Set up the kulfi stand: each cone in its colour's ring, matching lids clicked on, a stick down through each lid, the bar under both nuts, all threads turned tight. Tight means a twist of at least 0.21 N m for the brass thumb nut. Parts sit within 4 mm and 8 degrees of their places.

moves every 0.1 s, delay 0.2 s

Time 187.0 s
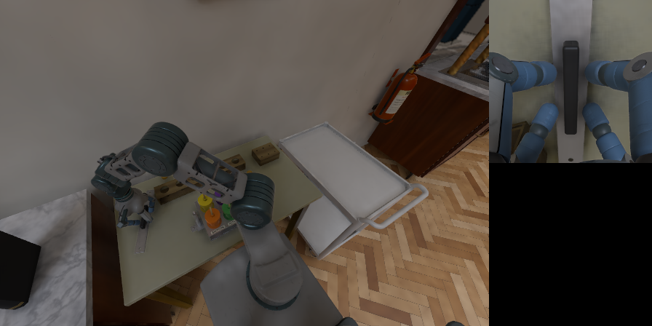C549 R396681336500600500418500558039t500471658i530500658m500529657r470500657e454575326

R500501500t500505500i495500500m500495500r504500500
Rt500505500i495500500m500495500r504500500
Rt500505500i495500500m500495500r504500500
Rt500505500i495500500m500495500r504500500
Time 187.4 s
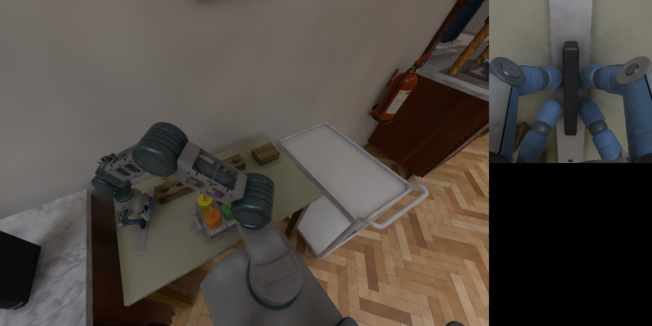C549 R396682336500600500418500558028t500477658i525500658m500524657r474500657e454575326

Rt500501500i495500500m500495500r504500500
Ri499500500m500500499r505500501
Rm500501499r505500500
R500498500t500507497i492500496m500492496r506500497
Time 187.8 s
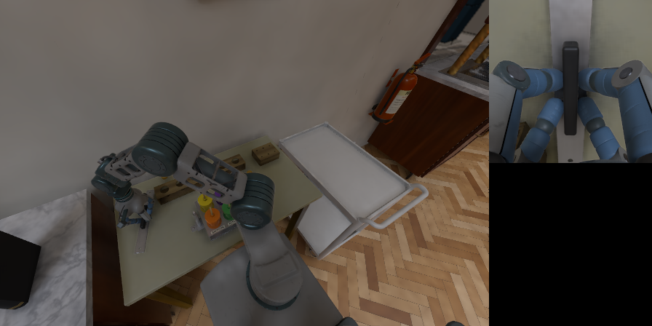C549 R396682336500600500418500558024t500478658i521500658m500521658r478500658e454575326

R500487500t500513494i481500491m500481492r515500492
R501472500t500518490i472500484m500472485r523500485
R509456501500495500500t500518491i472500484m500473485r525500485
R518446501500489500500
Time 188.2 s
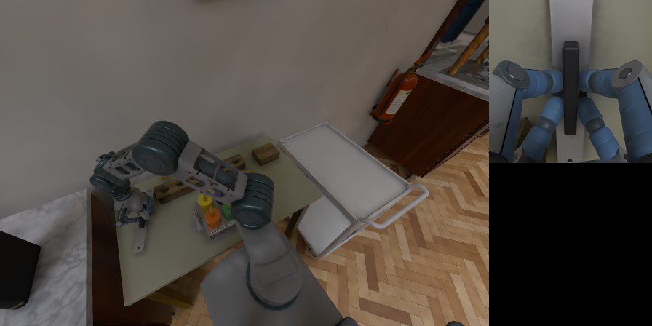C549 R396676336500600500418500558019t500481657i520500657m500519657r480500657e456572325

R531446502500481500500
R542450503500474500500
R549456504500468499500
R554461505500465499500
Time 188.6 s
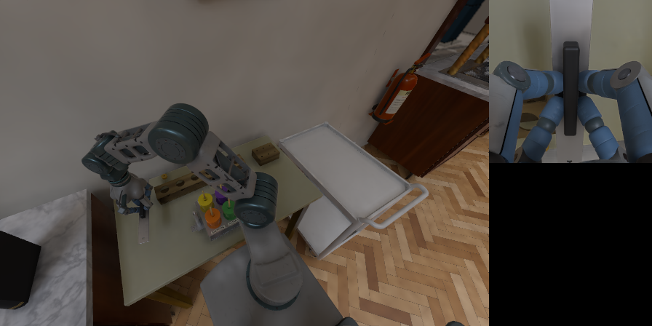C549 R408654337499600500406499534018t500481657i519500657m500519657r481500657e474559325

R557466505500464499500
R560470505500463499500
R561474505500461499500
R563478505500460499500
